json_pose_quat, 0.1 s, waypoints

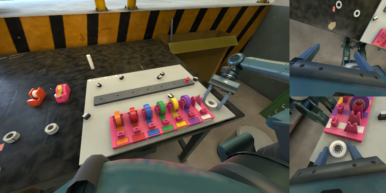R 312 -449 34, -30 64 -71, 90 43 0, 60. L 289 336 312, 0 0 -100, 0 -100 0, 110. Base. Head -22 45. Camera 105 -30 418, 66 -26 -70, -37 -93 0
{"right": {"position": [0.312, -0.449, 0.034], "rotation": [0.323, -0.493, -0.782, -0.205], "gripper": 0.060}, "left": {"position": [0.289, 0.336, 0.312], "rotation": [0.000, 1.000, 0.000, 0.000], "gripper": 0.110}, "base": [0.000, 0.000, 0.000], "head": [-0.381, 0.778]}

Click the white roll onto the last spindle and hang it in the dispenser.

{"right": {"position": [0.313, -0.449, 0.034], "rotation": [0.326, -0.488, -0.783, -0.206], "gripper": 0.021}, "head": [-0.377, 0.777]}
